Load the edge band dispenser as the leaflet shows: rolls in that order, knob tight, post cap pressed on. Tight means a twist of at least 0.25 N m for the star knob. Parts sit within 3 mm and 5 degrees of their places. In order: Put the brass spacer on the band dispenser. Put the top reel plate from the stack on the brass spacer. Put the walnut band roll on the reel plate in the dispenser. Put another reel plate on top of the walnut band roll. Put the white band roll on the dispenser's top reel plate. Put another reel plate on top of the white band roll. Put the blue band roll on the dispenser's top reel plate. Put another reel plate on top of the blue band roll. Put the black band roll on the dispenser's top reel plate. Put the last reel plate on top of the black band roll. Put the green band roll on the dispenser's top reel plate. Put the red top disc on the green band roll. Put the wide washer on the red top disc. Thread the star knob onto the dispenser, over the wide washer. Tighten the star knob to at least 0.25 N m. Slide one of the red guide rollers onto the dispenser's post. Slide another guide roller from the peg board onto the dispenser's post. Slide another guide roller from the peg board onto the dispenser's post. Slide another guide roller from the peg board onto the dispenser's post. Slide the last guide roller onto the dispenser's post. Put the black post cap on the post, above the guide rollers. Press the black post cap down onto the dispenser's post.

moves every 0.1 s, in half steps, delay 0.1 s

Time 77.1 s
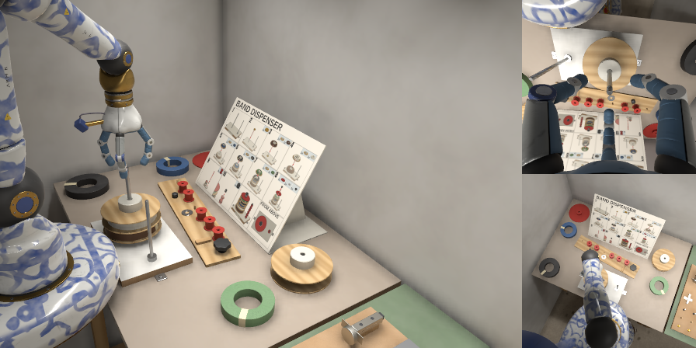C528 R424616484500600499486501599070t500457647i537522646m463521646e396516417

R500478502
hold
hold
hold
hold
B499505500
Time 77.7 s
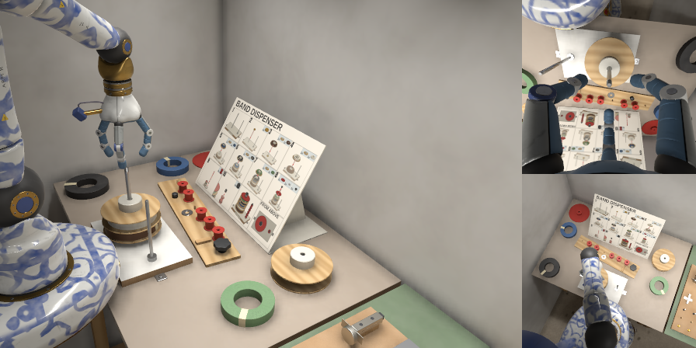C528 R424613484499600499486501599070t500457647i537522646m463521646e395516417

B495513500
B492520500
B489526500
B487531499
R500498500 B487534499
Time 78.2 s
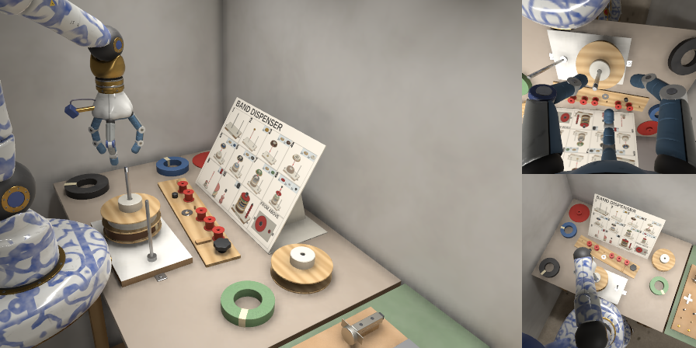C528 R417613489499600499486501599070t500457647i537522646m463521646e388516421

B487534500
B488530500
B490524499
B493518500
B496510500
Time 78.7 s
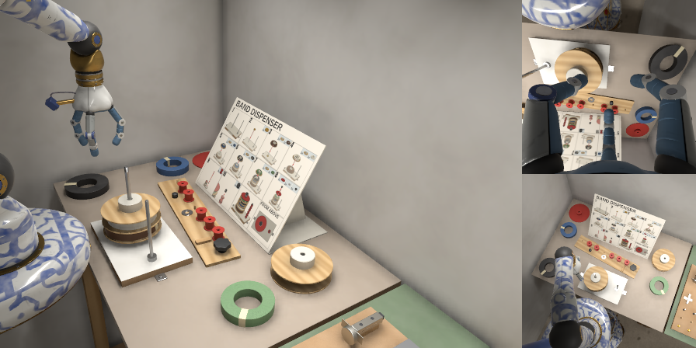C528 R402613499500600499486501599070t500457647i537522646m463521646e374516431

hold
hold
hold
hold
R505506514500498500500t500496500i503502500m496502500
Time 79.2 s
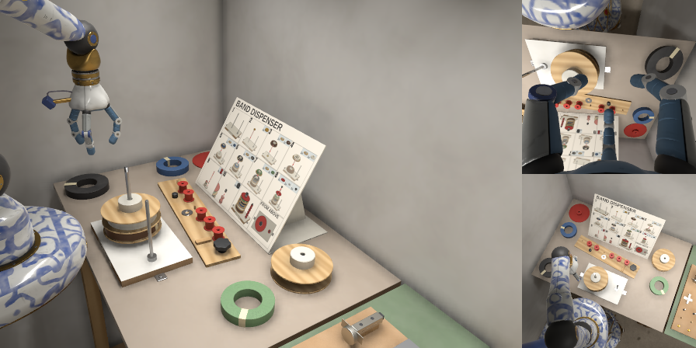C528 R400613501499600499486501599070t500457647i537522646m463521646e372516433

R513516530500496500500t500491500i508505500m492505500
R521528553500494500500t500486500i513507500m487507500
R528536569500492500500t500483500i516509500m485509500
R533544587502490500500t500482500i516509500m484509500
R539550599502490499500
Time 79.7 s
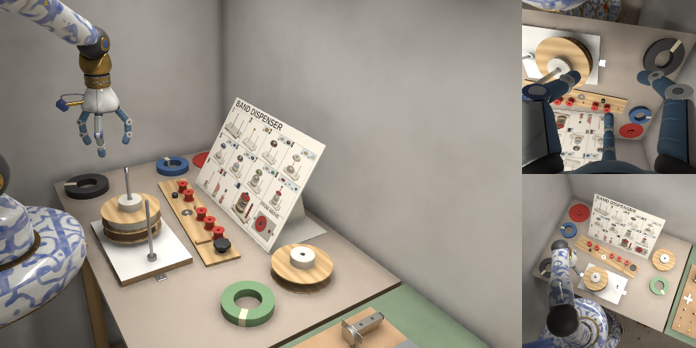C528 R404618511499600498482502598097t500443647i549528647m452528647e380518444

R541554606502488499500
R541556606502488499500
R541556606502488499500
R541554606504488499500
R541554606504488499500
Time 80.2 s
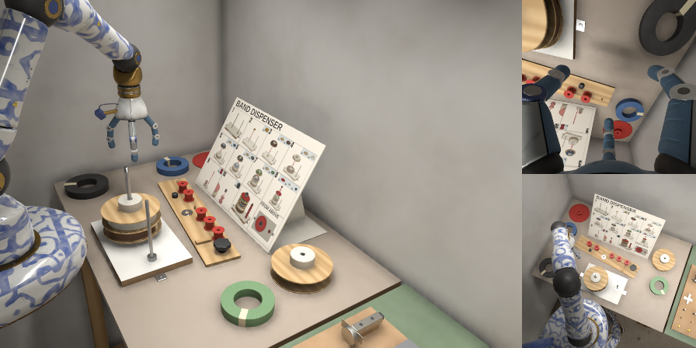C528 R415633539499600498472502596121t500431647i559534647m441534647e395531471

R541554606502488499500
R541556606503488497500
R540556603505488497500
R536548594504490499500
R530540582504492499500
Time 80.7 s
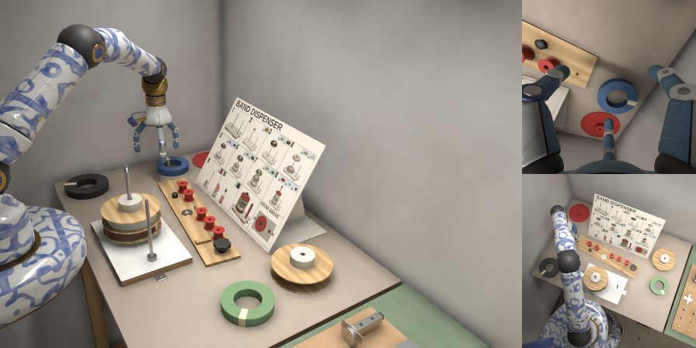C528 R425648567499600498461501592122t500431647i559534647m441534647e404557494

R523532562502494499500
R516522541502494499500
R507510520
R502502507
hold
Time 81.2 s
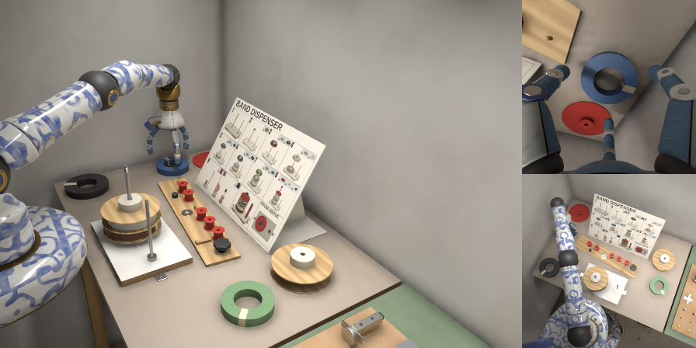C528 R430655581499600499456500590122t500431647i559534647m441534647e405582505

hold
R502512500t500502500i499499500m501499500
R502528500t500505500i495497501m505497501
R501538502t500502500i499499500m501499500
R500540502t500503500i495497501m504498501
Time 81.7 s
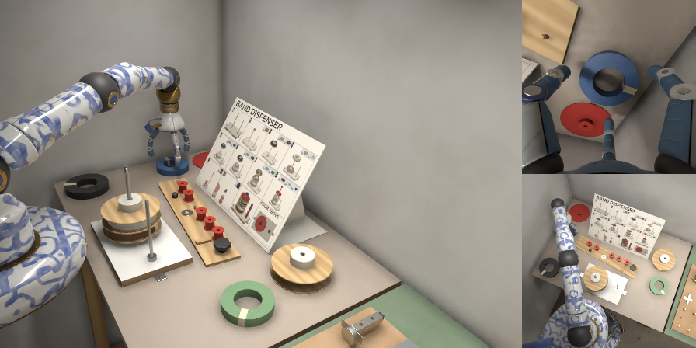C528 R431658581500600500456500590119t500433647i558534647m442533647e405584505

R500534500t500500499i499500500m500500499
R500522500t500503500i497498500m503499500
R500512500t500503499i498499499m503499499
Rt500504500i497498499m504498500
Rt500503500i497498500m504498500
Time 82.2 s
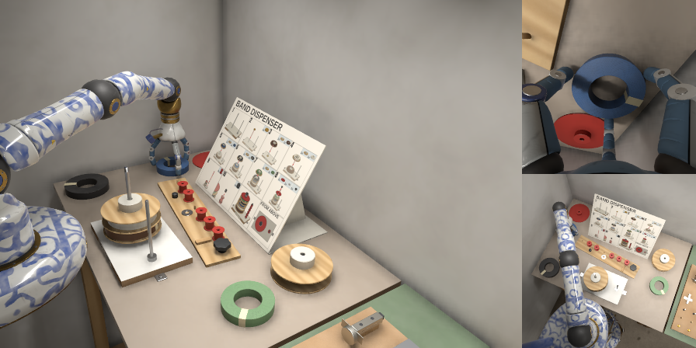C528 R431666581500600500456500590110t500436647i554531647m445532647e405588506

Rt500503500i496498500m504497500
Rt500503500i495497500m504498500
Rt500499500i499499500m501499500
Rt500505500i492495500m508495500
Rt500511501i485492500m515491500
Rt500515500i481489499m519489499
hold
R500496500
R500482500
R500466498
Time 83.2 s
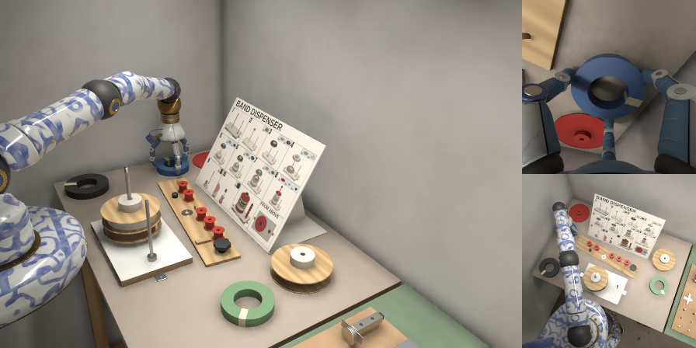C528 R431666581500600500456500590101t500440647i550529647m450529647e405588506

R500448485
R497436470
R496430445
R495432422
R494434410
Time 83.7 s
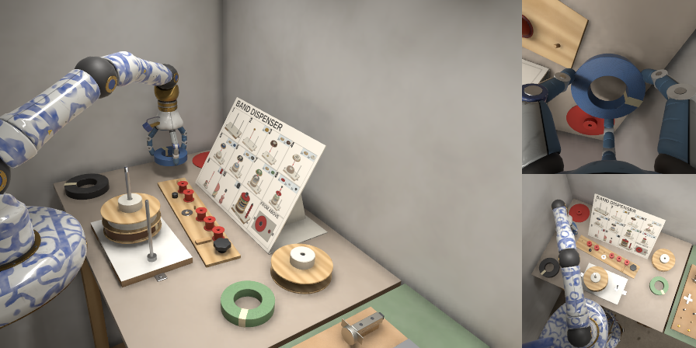C528 R430651573500600500456500590101t500440647i550529647m450529647e406562496

R493438407
R491440405498498500500
R491440405
R491440405
R493442405
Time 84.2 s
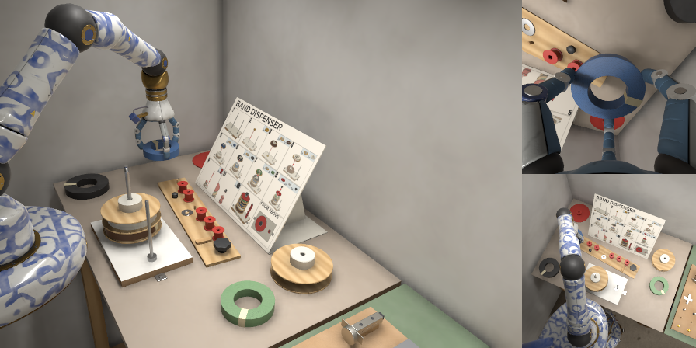C528 R428636551501600501455499589101t500440647i550529647m450529647e404540479

R493444405
R493446405497498503500
R492446403
R492446403
R491448405
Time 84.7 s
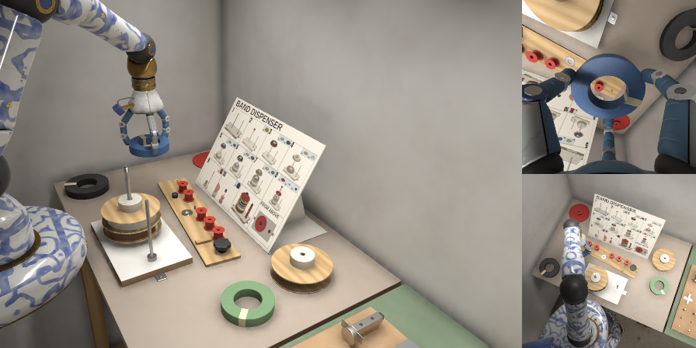C528 R427622525500600501454499589101t500440647i550529647m450529647e395524457

R491452405
R493460405498498501500
R493468407
R492478411
R492490419
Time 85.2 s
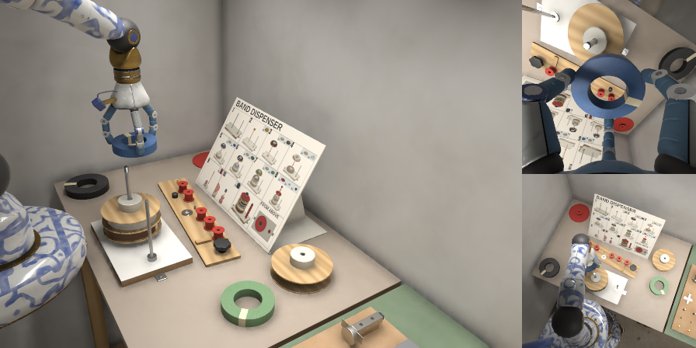C528 R425610499500600501454500589101t500440647i550529647m450529647e379517438

R493508438
R496524458
R500532477
R500532492500500500500
R500520500
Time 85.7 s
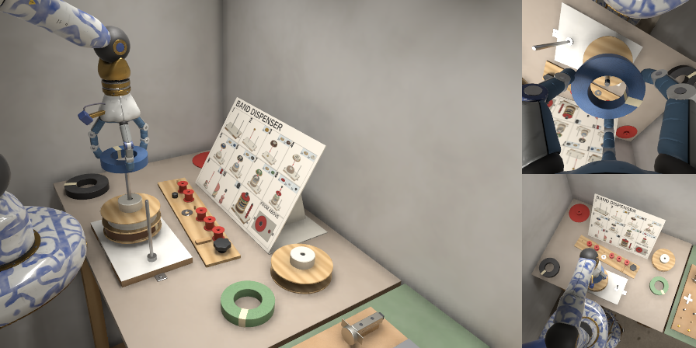C528 R423614484500600500453500589101t500440647i550529647m450529647e372516431

hold
hold
hold
R501512502498500500500
R503528503496500499500
